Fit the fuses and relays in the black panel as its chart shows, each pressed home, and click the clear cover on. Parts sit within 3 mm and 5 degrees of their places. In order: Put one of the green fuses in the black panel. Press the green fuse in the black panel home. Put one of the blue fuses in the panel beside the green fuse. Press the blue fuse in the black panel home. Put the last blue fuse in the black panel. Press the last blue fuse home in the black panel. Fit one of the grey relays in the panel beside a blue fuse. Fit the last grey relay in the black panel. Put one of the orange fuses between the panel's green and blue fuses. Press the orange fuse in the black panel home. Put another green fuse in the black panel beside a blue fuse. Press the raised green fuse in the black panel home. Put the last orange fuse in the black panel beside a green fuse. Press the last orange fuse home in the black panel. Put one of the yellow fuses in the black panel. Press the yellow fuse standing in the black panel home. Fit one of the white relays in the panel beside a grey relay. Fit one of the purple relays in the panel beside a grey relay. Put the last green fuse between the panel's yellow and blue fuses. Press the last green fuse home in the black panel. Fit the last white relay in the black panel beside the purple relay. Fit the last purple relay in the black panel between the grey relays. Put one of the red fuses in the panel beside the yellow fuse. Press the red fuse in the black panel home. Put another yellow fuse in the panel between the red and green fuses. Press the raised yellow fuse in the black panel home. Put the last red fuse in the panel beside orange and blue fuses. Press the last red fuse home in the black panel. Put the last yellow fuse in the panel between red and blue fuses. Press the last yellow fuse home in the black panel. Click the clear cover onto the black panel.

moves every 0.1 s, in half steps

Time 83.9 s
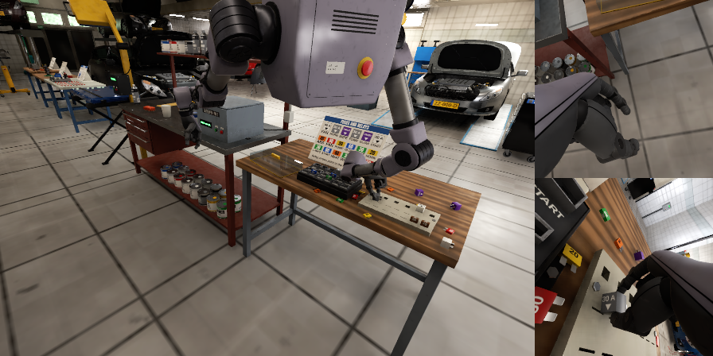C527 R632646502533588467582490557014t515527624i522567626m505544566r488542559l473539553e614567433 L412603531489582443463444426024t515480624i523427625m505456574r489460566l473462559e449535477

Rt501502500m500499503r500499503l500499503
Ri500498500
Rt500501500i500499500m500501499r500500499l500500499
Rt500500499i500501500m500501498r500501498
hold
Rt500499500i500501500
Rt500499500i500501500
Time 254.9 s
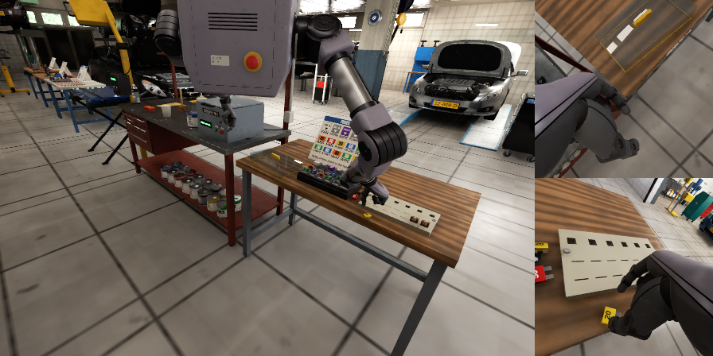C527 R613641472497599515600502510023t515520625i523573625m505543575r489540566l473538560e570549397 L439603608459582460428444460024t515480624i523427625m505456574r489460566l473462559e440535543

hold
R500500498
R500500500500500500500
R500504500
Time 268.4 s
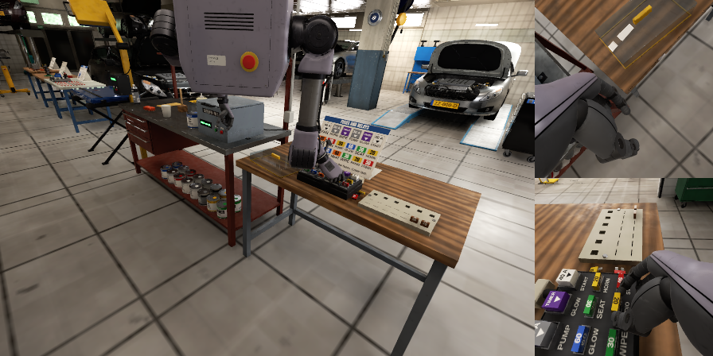C527 R589638523536581547558520421012t514528624i522566626m505545562r488543556l472541551e530578447 L436603608459582460428444460024t515480624i523427625m505456574r489460566l473462559e437535542

R500502500
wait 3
R502500498
R501502496
R502502498498500498500
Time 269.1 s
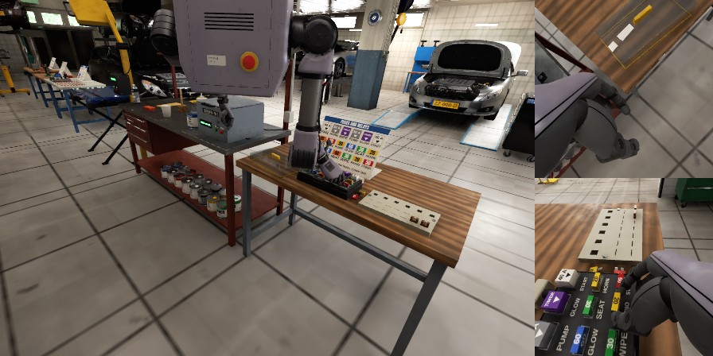C527 R589638523536581547558520421012t515528624i522566626m505545562r488543556l472541551e531578447 L436603608459582460428444460024t515480624i523427625m505456574r489460566l473462559e437535542

R502502502495500495500
R501502504493500493500
R494504501492500491500
R492506502490500490500
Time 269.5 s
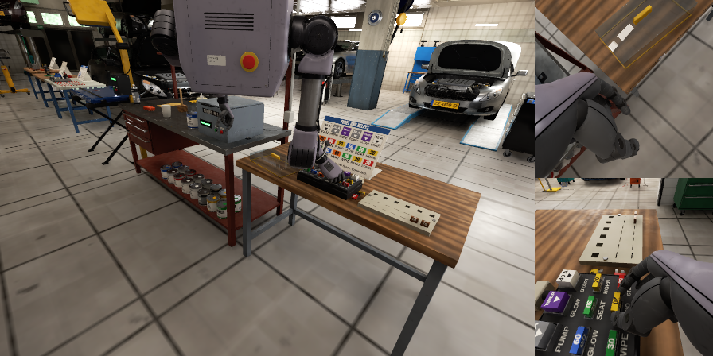C527 R589638523540581543559514420013t515528624i522566626m505545562r488543556l472541551e530578449 L436603608459582460428444460024t515480624i523427625m505456574r489460566l473462559e437535542

R493508505490500490500t502514496i499487496
R497506507493500493500t502516495i499484495
Rt503519494i499481494
Rt503521493i498478492
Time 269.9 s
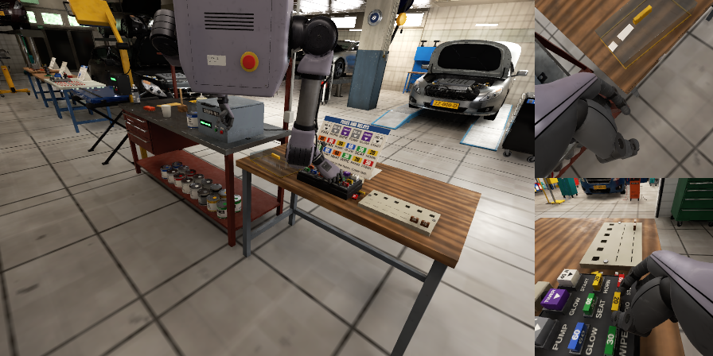C527 R588639524544581538559506420012t514529623i522566626m505545562r488543556l472541551e528578452 L436603608459582460428444460024t515480624i523427625m505456574r489460566l473462559e437535542

Rt504524492i498476491
Rt504526490i498474489
R500506500
R500508500
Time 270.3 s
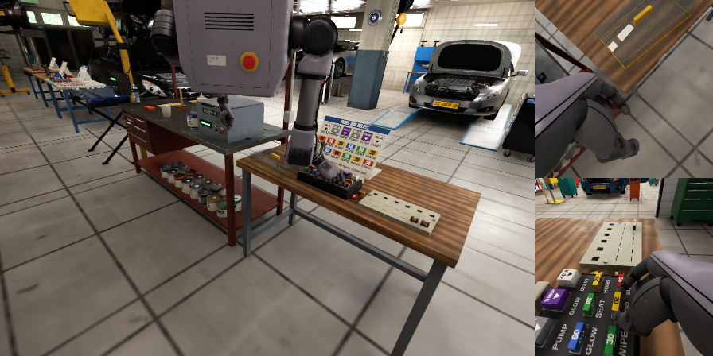C527 R588639524544581538559506420011t514529623i522566625m505545562r488543556l472541551e528578452 L436603608459582460428444460024t515480624i523427625m505456574r489460566l473462559e437535542

R500510500
R500510500
hold
hold
R500506498t504520494i499480493
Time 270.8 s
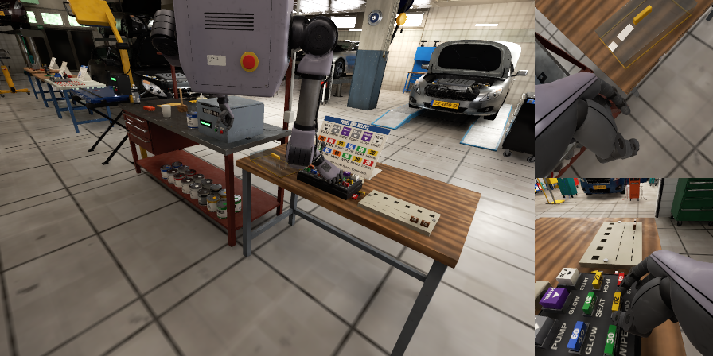C527 R588640524544581539559506420011t514529623i522566625m505545562r488543556l472541551e528578453 L436603608459582460428444460024t515480624i523427625m505456574r489460566l473462559e437535542

R500504498t501507498i499493498
R500500498t500499500i500501500
R500496500
R500482500
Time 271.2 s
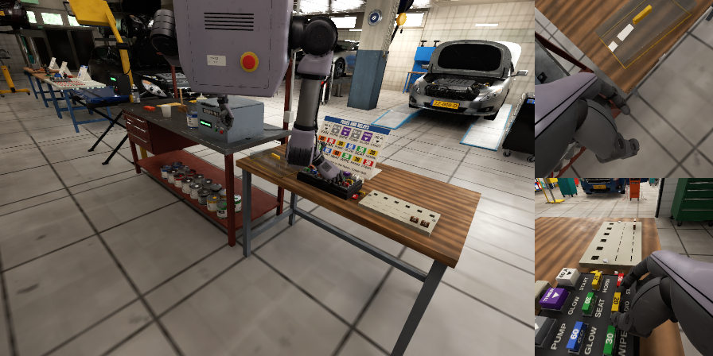C527 R588639524544581538559506420015t514527624i522568626m505545562r488543556l472541551e528578452 L436603608459582460428444460024t515480624i523427625m505456574r489460566l473462559e437535542

R500468500t500500499i500501500
R500476498t500498500i500502500
Rt500495500i500503500m500499503r500499503l500499502
R500500500t501496501m500499506r500499505l501498505
